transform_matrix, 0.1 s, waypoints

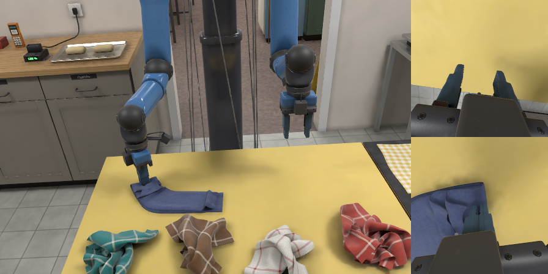R 489 -272 824, 0 0 -100, -88 -47 0, 4. L 468 200 951, 8 0 -100, -1 -100 0, 50. Base. Camera 1391 -22 1547, -84 -4 -54, 0 100 -7
right matrix: 0.467 -0.884 0.004 0.489 -0.884 -0.467 0.002 -0.272 0.000 -0.005 -1.000 0.824; gripper: 0.004
left matrix: 0.996 -0.008 0.085 0.468 -0.008 -1.000 -0.001 0.200 0.085 0.001 -0.996 0.951; gripper: 0.050
base: 0.000 0.000 0.000

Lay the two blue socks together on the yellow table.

right matrix: 0.467 -0.884 0.006 0.515 -0.884 -0.467 0.002 -0.259 0.001 -0.006 -1.000 0.824; gripper: 0.007
left matrix: 0.996 -0.008 0.084 0.468 -0.008 -1.000 -0.001 0.200 0.084 0.001 -0.996 0.951
base: 0.000 0.000 0.001
